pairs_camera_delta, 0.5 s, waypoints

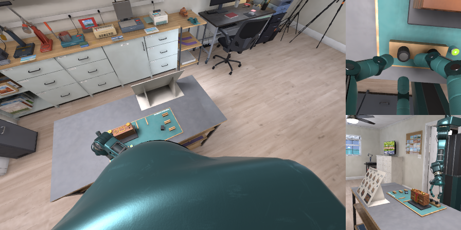R -392 235 743, 0 49 87, 100 0 1, 35, tips 0 -25 152, 23 13 153, -22 13 153. Base. Camera 858, 0 -50 -87

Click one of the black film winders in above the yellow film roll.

position x=+0 y=+19 z=+33 rotation rx=-0.2 ry=-0.1 rz=-0.4 grip=+1 thumb thumb_x=+0 thumb_y=+1 thumb_z=+1 index index_x=-2 index_y=-1 index_z=+0 middle middle_x=+2 middle_y=-1 middle_z=+0 | base forward=+0 left=+0 turn_left=+0.0
